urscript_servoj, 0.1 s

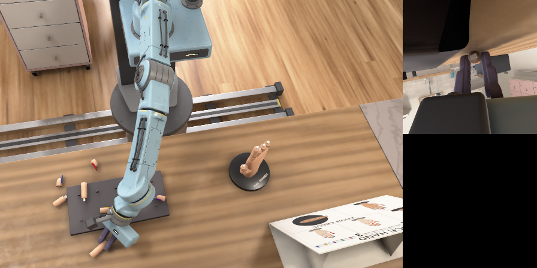R joints 6 82 -29 33 -21 42 -130, 838 -278 17, 40 -59 -70, 83 55 2, 15. Torso joints 500. Base. Camera 1141 -174 1129, -46 20 -87, 23 97 10
servoj([0.1070, 1.4297, -0.5072, 0.5762, -0.3659, 0.7322, -2.2682])
rq_move(201)
set_torso([0.500])
set_base([0.000, 0.000, 0.0000])

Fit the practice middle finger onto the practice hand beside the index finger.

servoj([0.1048, 1.4204, -0.5050, 0.5882, -0.3644, 0.7261, -2.2664])
rq_move(255)
